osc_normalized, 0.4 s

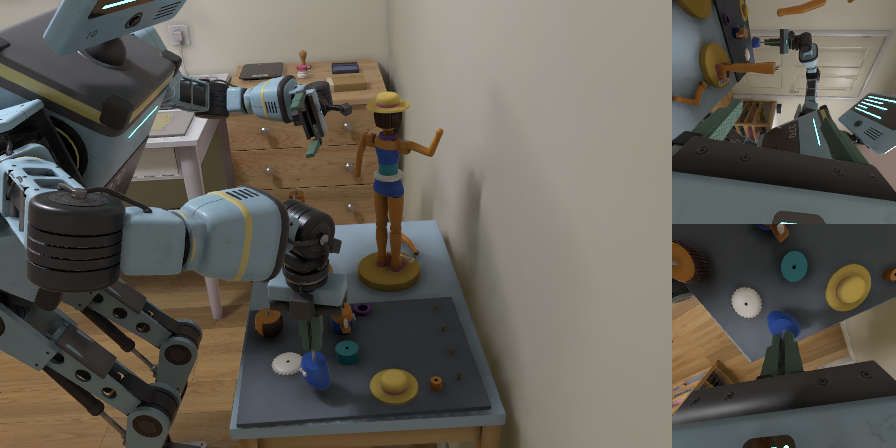R 499 -324 111, 0 1 -100, 98 -18 0, 4. L 442 271 243, -12 -99 -6, -22 -4 97, 110. Base. Camera 595 -1066 741, -6 87 -49, 100 4 -5

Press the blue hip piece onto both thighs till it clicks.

[-0.013, 0.089, 0.543, 0.000, 0.000, -0.043, 0.92, 0.000, 0.000, 0.000, 0.000, 0.000, 0.000, -1.00, 0.000, 0.000, 0.000]
